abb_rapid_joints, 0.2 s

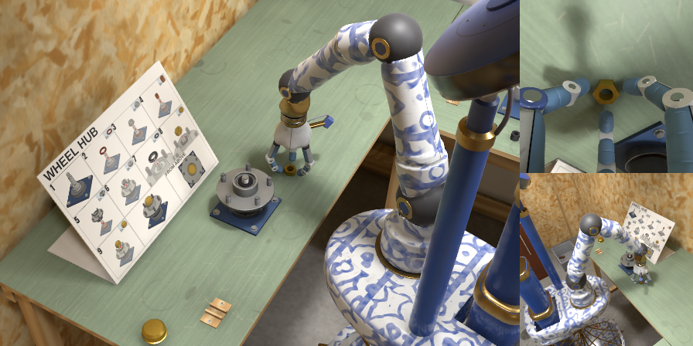R joints 16 19 13 125 -6 37 -121, 426 -32 876, 1 0 -100, -52 85 0, 41, tips 0 -29 147, 25 15 147, -25 14 146. Torso joints 493. Base. Camera -353 988 2203, 45 -52 -73, -76 -65 0
MoveAbsJ [16.4,18.5,12.6,124.5,-6.1,36.9,-120.9], vmax, fine, tool0;
g_MoveTo 41.3;
Set_thumb [0.0,-28.6,146.8];
Set_index [24.7,14.7,146.8];
Set_middle [-24.9,14.1,146.4];
Set_torso [493.4];
Set_base [0.0,0.0,0.0];

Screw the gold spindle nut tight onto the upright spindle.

MoveAbsJ [16.2,19.6,12.3,124.9,-6.6,35.4,-120.5], vmax, fine, tool0;
Set_index [24.2,14.5,146.8];
Set_middle [-24.8,13.9,146.3];
